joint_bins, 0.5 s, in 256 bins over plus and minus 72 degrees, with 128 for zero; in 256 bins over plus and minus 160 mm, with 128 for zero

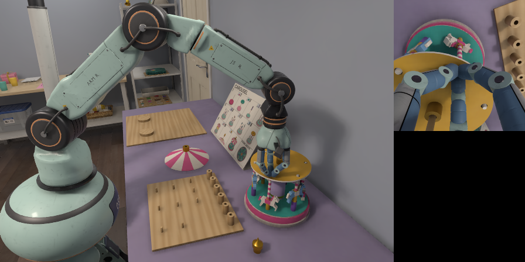R joints 19 39 79 2 56 -147, 553 -189 182, 0 -1 -100, -61 79 -1, 0, tips 0 -8 147, 6 2 146, -6 2 147. Torso joints 305. Base. Camera 198 -738 616, 22 88 -42, 96 -27 -5

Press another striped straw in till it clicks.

128 127 129 128 129 128 0 128 128 128 127 129 127 129 129 128 128 128 128 128
